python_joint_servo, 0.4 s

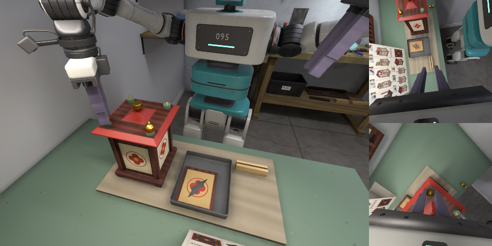R joints 118 27 -116 65 -62 90 85, 567 -219 272, 0 0 -100, -79 -62 0, 25. L joints 138 62 -101 101 -49 102 -36, 374 258 410, 3 -31 -95, -99 -11 0, 28. Torso joints 371. Base. Camera 840 122 552, -73 -28 -62, -37 93 1
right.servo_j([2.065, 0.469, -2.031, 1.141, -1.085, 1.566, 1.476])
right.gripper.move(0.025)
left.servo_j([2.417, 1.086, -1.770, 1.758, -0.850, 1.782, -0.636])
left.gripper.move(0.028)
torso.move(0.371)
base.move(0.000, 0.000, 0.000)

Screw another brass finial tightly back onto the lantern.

right.servo_j([2.108, 0.446, -2.122, 1.138, -1.013, 1.528, 2.384])
right.gripper.move(0.040)
